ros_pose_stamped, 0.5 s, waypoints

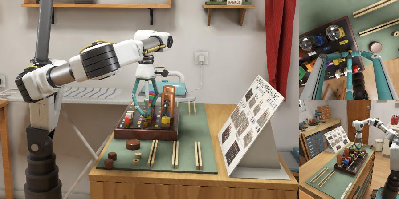R 468 -72 112, 1 2 -100, -77 -64 -2, 10, tips 0 -9 200, 10 7 198, -10 7 198. Base. Camera 610 -1574 527, -8 97 -23, 100 9 1
pose: {position: {x: 0.4685, y: -0.0720, z: 0.1124}, orientation: {x: -0.906, y: 0.422, z: 0.002, w: 0.012}}
gripper: {position: 0.0096}
thumb: {thumb_x: 0.0000, thumb_y: -0.0089, thumb_z: 0.2004}
index: {index_x: 0.0101, index_y: 0.0070, index_z: 0.1982}
middle: {middle_x: -0.0100, middle_y: 0.0074, middle_z: 0.1983}
base: {forward: 0.0000, left: 0.0000, turn_left: 0.000}

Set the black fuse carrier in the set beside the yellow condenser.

pose: {position: {x: 0.4678, y: -0.0720, z: 0.1057}, orientation: {x: -0.906, y: 0.422, z: -0.014, w: 0.043}}
gripper: {position: 0.0217}
thumb: {thumb_x: 0.0000, thumb_y: 0.0152, thumb_z: 0.1907}
index: {index_x: -0.0156, index_y: -0.0091, index_z: 0.1857}
middle: {middle_x: 0.0160, middle_y: -0.0104, middle_z: 0.1844}
base: {forward: -0.0001, left: 0.0001, turn_left: 0.000}
